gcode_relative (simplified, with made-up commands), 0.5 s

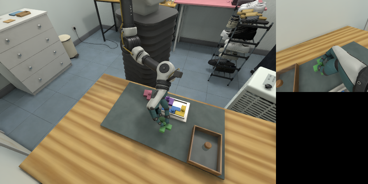R 512 -448 83, 71 -20 -67, -28 -96 0, 4, tips 15 33 124, 16 59 125, 7 44 68, -10 41 60, -21 40 54. Base. Camera 632 -685 569, -49 43 -76, 69 73 -4

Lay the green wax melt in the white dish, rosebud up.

G91 G1 X-28.7 Y41.6 Z3.9 A0.1 B0.2 C36.5 S0.5
M100 (thumb) 0.0 3.8 -1.4
M100 (index) 0.2 -3.3 -1.2
M100 (middle) 0.1 0.1 -2.6
M100 (ring) 0.1 1.2 -2.3
M100 (little) -0.9 1.1 -2.2
